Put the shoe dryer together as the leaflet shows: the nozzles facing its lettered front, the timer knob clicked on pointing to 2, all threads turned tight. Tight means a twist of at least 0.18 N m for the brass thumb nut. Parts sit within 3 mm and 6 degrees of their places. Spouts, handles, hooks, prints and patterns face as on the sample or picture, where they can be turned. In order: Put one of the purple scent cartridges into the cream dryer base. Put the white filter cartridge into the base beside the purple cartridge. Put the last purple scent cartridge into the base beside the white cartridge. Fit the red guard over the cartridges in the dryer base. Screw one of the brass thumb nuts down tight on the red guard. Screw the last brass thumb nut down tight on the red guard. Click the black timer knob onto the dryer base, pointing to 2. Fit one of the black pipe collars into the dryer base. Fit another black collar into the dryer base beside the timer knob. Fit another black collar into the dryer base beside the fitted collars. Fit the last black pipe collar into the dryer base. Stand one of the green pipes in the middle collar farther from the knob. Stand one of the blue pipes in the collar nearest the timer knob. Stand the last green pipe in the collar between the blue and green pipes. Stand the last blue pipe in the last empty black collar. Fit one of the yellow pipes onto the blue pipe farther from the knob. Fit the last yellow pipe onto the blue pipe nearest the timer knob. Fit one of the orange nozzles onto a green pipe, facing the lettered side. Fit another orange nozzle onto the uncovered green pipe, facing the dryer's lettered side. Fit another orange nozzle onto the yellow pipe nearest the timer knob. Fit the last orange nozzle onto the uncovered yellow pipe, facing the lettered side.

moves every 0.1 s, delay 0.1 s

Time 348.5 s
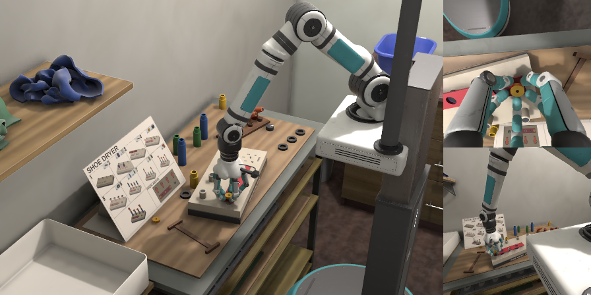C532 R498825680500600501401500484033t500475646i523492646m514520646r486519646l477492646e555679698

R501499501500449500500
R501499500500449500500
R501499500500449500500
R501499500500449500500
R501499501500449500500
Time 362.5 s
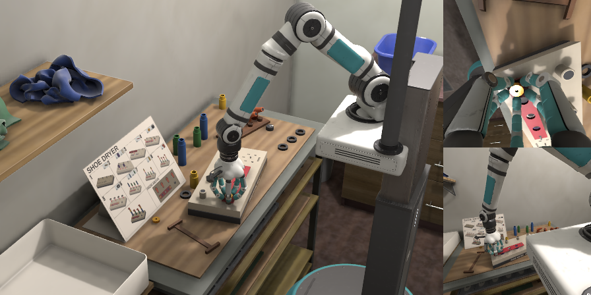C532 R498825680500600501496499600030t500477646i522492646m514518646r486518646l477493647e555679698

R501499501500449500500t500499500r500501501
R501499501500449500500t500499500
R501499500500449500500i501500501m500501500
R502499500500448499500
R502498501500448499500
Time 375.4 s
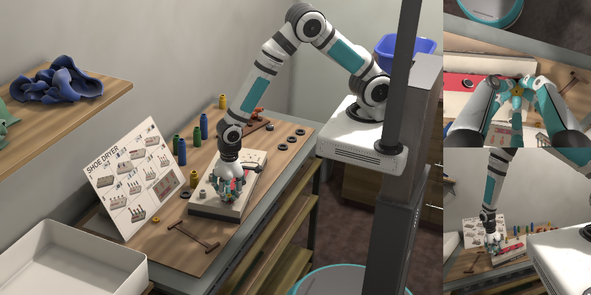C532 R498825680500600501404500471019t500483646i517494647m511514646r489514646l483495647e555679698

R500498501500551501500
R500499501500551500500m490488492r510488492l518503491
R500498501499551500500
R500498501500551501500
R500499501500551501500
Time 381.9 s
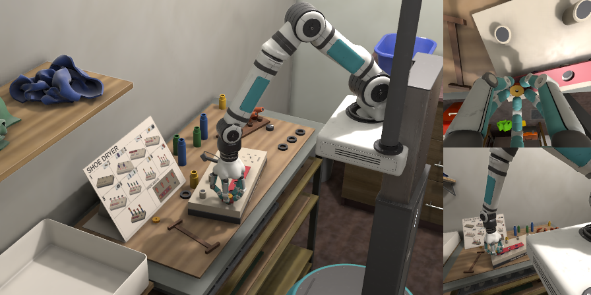C532 R498825680500600500600500504028t500478647i520494647m512517647r486518647l479493647e555679698

R501499500500530500500t500505500i495502500m497495500r503496500l505502500
R502499500500544500500t500505500i499500499m499499499l501500499
R501500500500549500500t500502498i495502497m496496497r503496497l505501497
R501500500500551500500t500507496i489504494m492491494r506491494l512502494
R501499500500551500500t500511493i483506490m488486490r509486490l517504491
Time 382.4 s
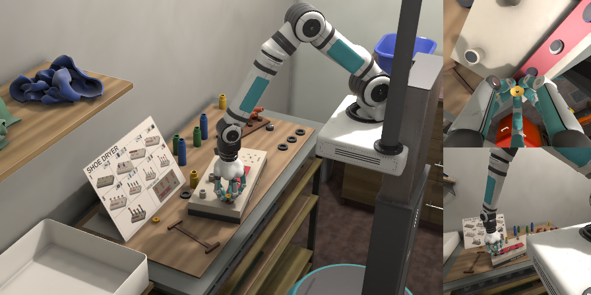C532 R498825680500600500579500438022t500482647i517494647m513515647r490516647l481495647e555679698

R501499501500551500500t500512494i483507490m486486490r509485491l518504491
R501498501500551500500r508485491l516504491
R501498500500551500500t500511494m485488490l516503491
R501498500500551501500i484508490m484489490r506484491l516501491
R501498500500551501500i485511490m482490489r505483491l517499491
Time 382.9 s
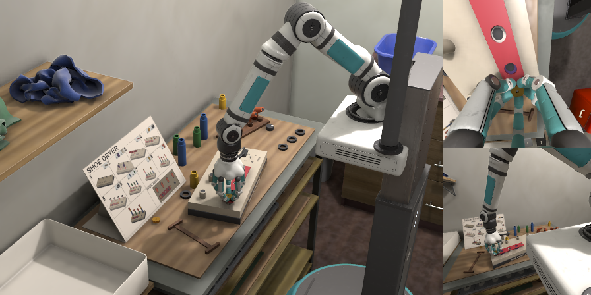C532 R498825680500600500493500400020t500483646i515492646m515512647r493517646l483498646e555679698

R501498500500544500500i486513491r502482491l517497492
R501498500500531500500i487515491m481491490r501481492l517495492
R501499501500497500500i488516491m481492490r500480491l518494492
Ri488517490r499480491l518493491
hold
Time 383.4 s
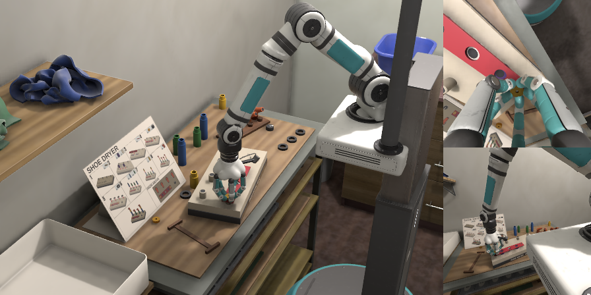C532 R498825680500600500454500411020t500483646i514491646m513512646r493517646l482498646e555679698

R501499501i488517490m482491490r500480491l519494491
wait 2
R501499501500510500500
R501499501500519500500t501512493m481492490r500479490l519493490
R501499501500516500500
R501499501500508500500
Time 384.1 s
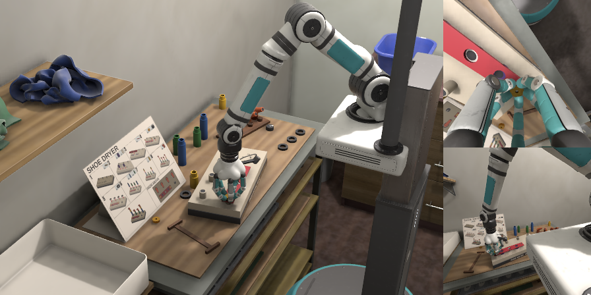C532 R498825680500600500444500417019t500483646i514492646m512512646r492516646l482497646e555679698

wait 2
R501498501t501507497i492506495m491493495r503490495l512496495
Rt500501499i499502499m498499499r500498499l502499499
R501498501t500499500i501501500m500501500r499500500l499500500
Ri501501500r498500500l499499500
R501498501m498501500r498500500
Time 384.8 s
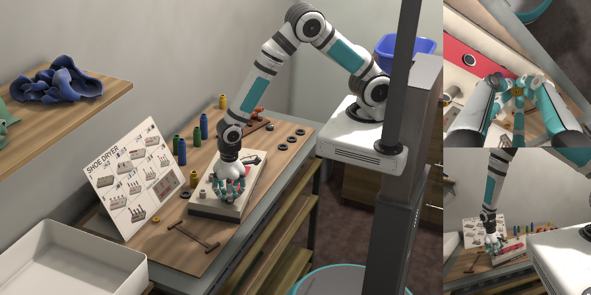C532 R498825680500600500439500421023t500481646i515490647m515512647r493518646l481498646e555679698

Rt500499500i501501500m499501500r498500500l499499500
Rt500500499i500502499m498501499r498499499l500499499
R499494500t500497500i504501500m500504499r496501500l497498500
R496488499t500493500i510500499m502509499r492504500l494496500
R484485498t500492500i512501499r493505500l494496501
R472486496t500495500i508501499r496503500
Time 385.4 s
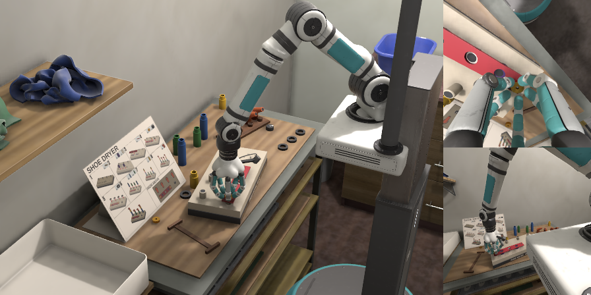C532 R497823680500600500438500422030t500477646i520490646m515517646r488520646l478495646e556678698

R460491493500501501500i503500500r498501500l498498500
R452496492500503501500i500500501
R450499492500504500500l499499500
R450500493500504501500
R450503494500505502500
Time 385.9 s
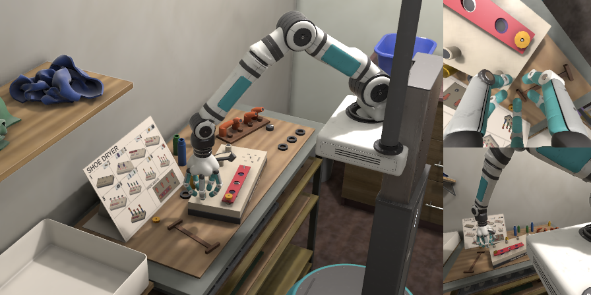C532 R474819676500600500435500424040t500472646i527491646m517523646r484523646l474492646e547688697

R450506494500505501500
R453509494500504501500
R457512495500504502500
R463516496500503502500
R470521497500502502500
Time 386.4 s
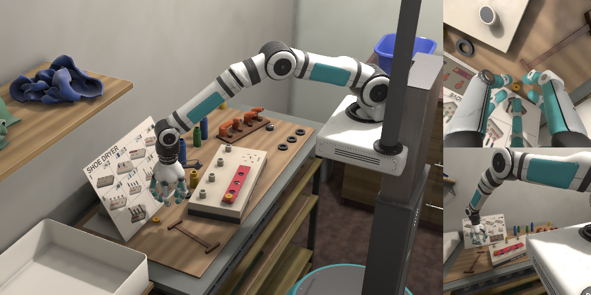C532 R447824674499600501429500430040t500472646i527491647m517523646r484523646l474492646e534712696

R480521499499502501500
R490518500499501501500
R497512500
R500505500
hold
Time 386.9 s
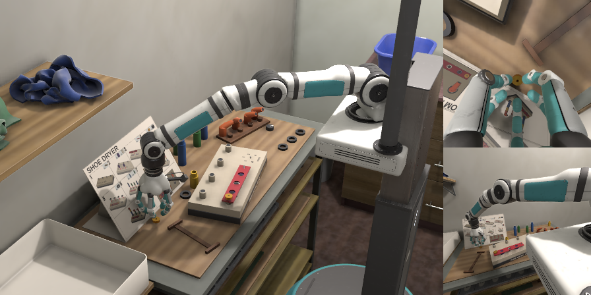C532 R436834673499600500427499432040t500472646i527491647m517523646r484523646l474492646e530733696

hold
hold
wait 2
R503498500
hold
hold
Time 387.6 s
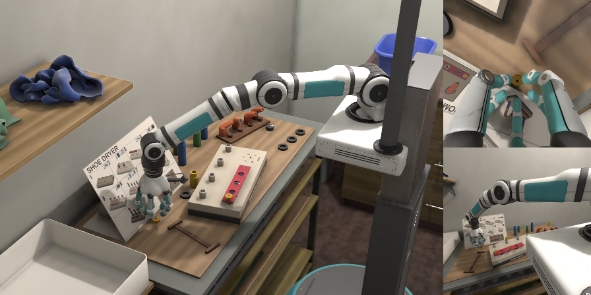C532 R436835673498600500427499432040t500472646i527491647m517523646r484523646l474492646e530733696

hold
hold
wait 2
R501508501t500503500i497501500m498498500r502498500l503501500
R501517501t500504500i495502500m497497500r502496500l504501500
R502519501500499500500t500504500r502496500l505501500
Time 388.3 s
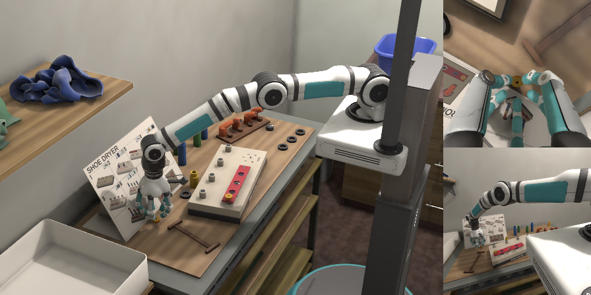C532 R436838673498600500427499432037t500474646i526492647m516522646r484522646l475492647e530734696

R501515500t500504500i495502500m498497500r503496500l505501500
R502509501t500504500i495502500m498497500r503496500l505501500
Rt500504500i495501500m498497500r502497500l504502500
R502499501t500504500i495502500m497496500r502496500l504502500
Rt500504500i499500499r503496500l505502500
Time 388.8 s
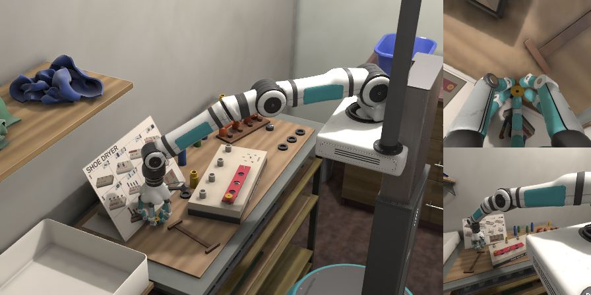C532 R436843673498600500428499431025t500480646i519494647m513518646r488516646l481494647e529741696

R502499500t500504500m497496500r499500500l500500499
Rt500501499i495501498m499498499r502497498l504501498
R502498501t500505497i489503495m496494496r505493495l509503495
R503492501t500507496i487504494m494491494r507490494l512504494
R504484503t500507496l512504494
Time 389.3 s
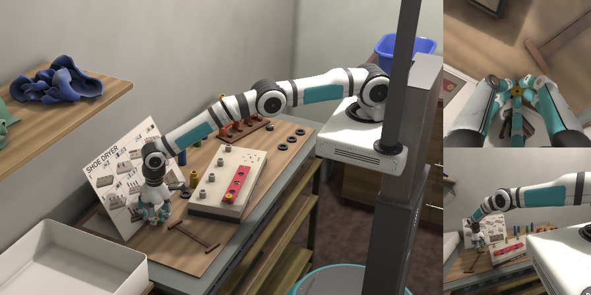C532 R436843673498600500428499431021t500482646i518494647m511515646r489515646l482494647e529741696

R510475507500499500500t500507496
R518469512500497500500i487504494m493492495l512504494
R525469518500490500500t500508496i486504493m492491494r507490494l513504493
R532473523500483500500i485504492m492490493r508489493l514504492
R536477527500476500500
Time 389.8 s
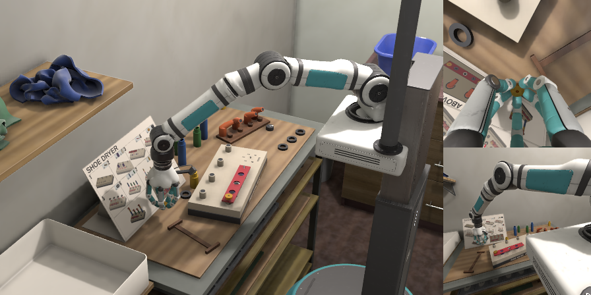C532 R445830679498600500436499423020t500483646i518495647m511515646r489514646l483494646e532718698

R539480529501471499500
R542482529501467499500t500509496m492491494
R543483529500464499500
R543482529500462499500
R543482528500461500500
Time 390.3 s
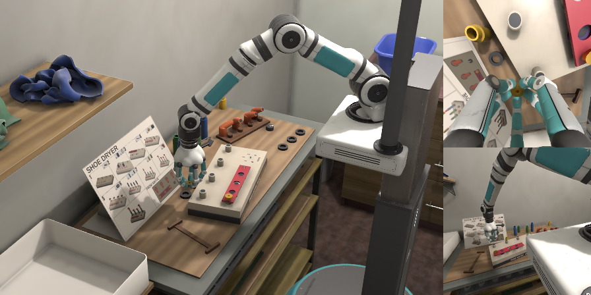C532 R467820694498600499491499400020t500483646i518495647m511515646r489514646l483494646e543691706

R543485528500460500500
R543488529501460499500
R543491530501461499500
R542493532500463500500
R542496533500466500500
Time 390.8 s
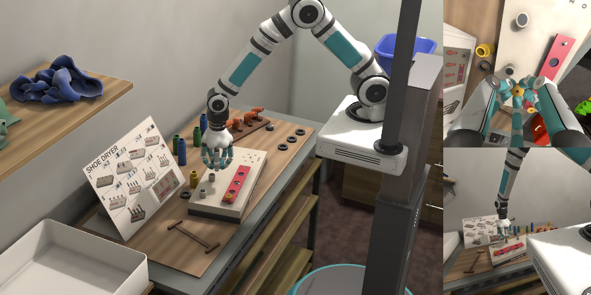C532 R491813710499600498561499421020t500483646i518495647m511515646r489514646l483494646e557674713

R542499533500468499500t500509495i485503493l514505493
R538504529501473499500
R531510524501480500500
R523513517500487500500
R514514510500494500500
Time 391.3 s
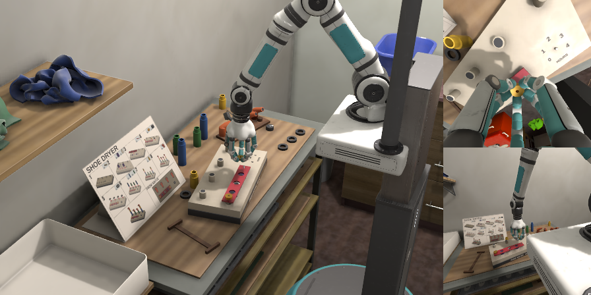C532 R510816725500600498591499460020t500483646i517495647m511515646r489514646l483495647e566668721

R506511504
R502505501
hold
hold
Ri485502492r508490494l514504492
R501500501
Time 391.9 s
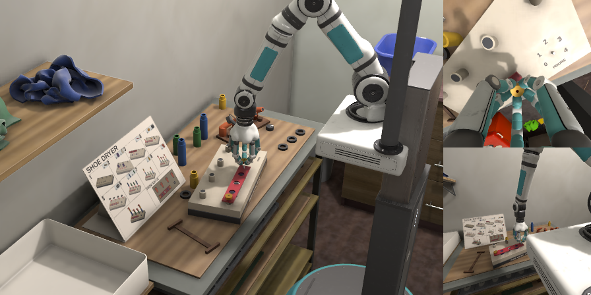C532 R513820727500600498593499462020t500483646i517495647m511515646r489514646l483495647e564669723

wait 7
R501499500
hold
hold
hold
R501501500
R501503501
